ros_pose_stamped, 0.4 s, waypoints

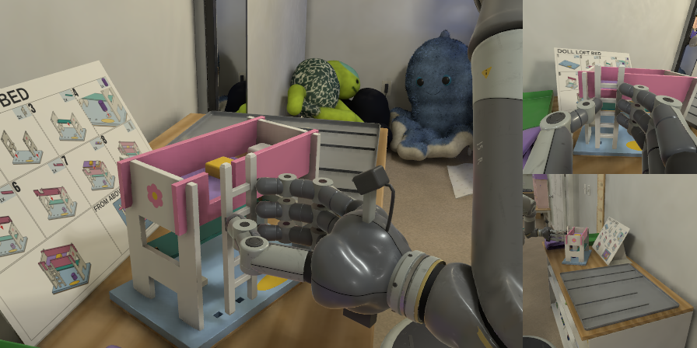R 506 506 163, 86 -51 0, -51 -86 0, 25, tips 0 -25 176, 30 24 178, 0 23 178, -30 24 178. Base. Camera 415 999 429, 16 -91 -39, -98 -18 1
pose: {position: {x: 0.5061, y: 0.5056, z: 0.1627}, orientation: {x: 0.683, y: -0.188, z: 0.680, w: 0.189}}
gripper: {position: 0.0251}
thumb: {thumb_x: 0.0000, thumb_y: -0.0249, thumb_z: 0.1762}
index: {index_x: 0.0303, index_y: 0.0235, index_z: 0.1782}
middle: {middle_x: 0.0000, middle_y: 0.0235, middle_z: 0.1785}
ring: {ring_x: -0.0303, ring_y: 0.0236, ring_z: 0.1781}
base: {forward: 0.0000, left: 0.0000, turn_left: 0.000}

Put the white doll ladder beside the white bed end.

pose: {position: {x: 0.5185, y: 0.4987, z: 0.1571}, orientation: {x: 0.683, y: -0.186, z: 0.681, w: 0.190}}
gripper: {position: 0.0098}
thumb: {thumb_x: 0.0000, thumb_y: -0.0014, thumb_z: 0.1658}
index: {index_x: 0.0303, index_y: 0.0120, index_z: 0.1743}
middle: {middle_x: 0.0000, middle_y: 0.0100, middle_z: 0.1737}
ring: {ring_x: -0.0303, ring_y: 0.0121, ring_z: 0.1735}
